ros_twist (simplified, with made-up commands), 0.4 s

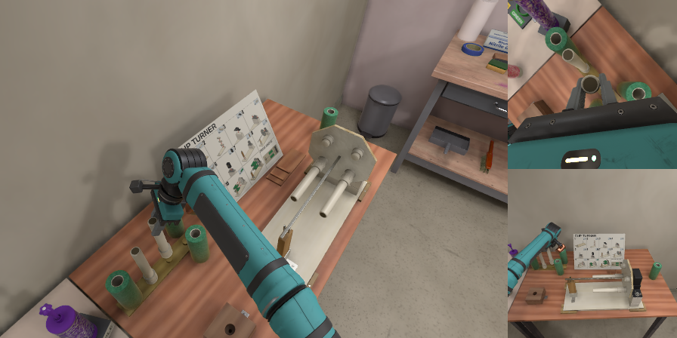R 745 -370 213, 37 34 -86, 67 -74 0, 26. Base. Camera 373 -38 948, 19 -63 -76, -95 -31 2

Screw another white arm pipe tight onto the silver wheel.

twist: {linear: {x: 0.000, y: -0.001, z: 0.002}, angular: {x: 0.00, y: 0.00, z: 0.00}}
gripper: {position: 0.000}
cmd_vel: {linear: {x: 0.000, y: 0.000}, angular: {z: 0.000}}
